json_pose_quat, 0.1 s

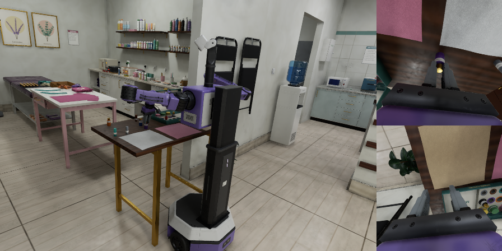R 329 -359 182, 0 0 -100, 0 100 0, 50. L 439 207 59, 26 0 -97, 0 100 0, 17. Base. Camera -880 1212 579, 63 -71 -31, -73 -68 7
{"right": {"position": [0.329, -0.359, 0.182], "rotation": [0.001, -0.001, 1.000, -0.001], "gripper": 0.050}, "left": {"position": [0.439, 0.207, 0.059], "rotation": [0.131, 0.000, 0.991, -0.002], "gripper": 0.017}, "base": [0.000, 0.000, 0.000]}

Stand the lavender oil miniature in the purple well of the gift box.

{"left": {"position": [0.440, 0.207, 0.068], "rotation": [0.131, 0.000, 0.991, -0.003], "gripper": 0.012}}
